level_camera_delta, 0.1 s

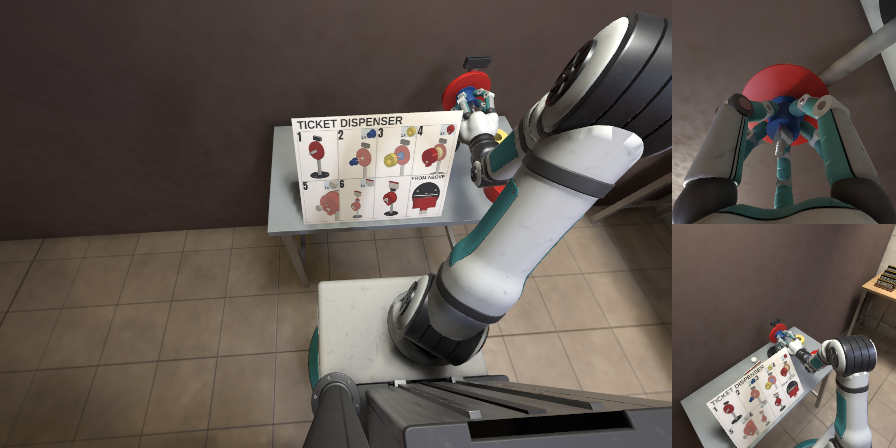R 383 493 656, 3 -1 100, -100 -5 3, 36, tips 0 -25 147, 23 -8 147, 15 21 147, -16 22 147, -25 -8 147. Base. Camera 693, 0 88 47, 100 0 0

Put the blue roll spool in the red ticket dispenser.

R500500501500500501501t500500499i500501500m500500499r500501500l500501500 B500500500
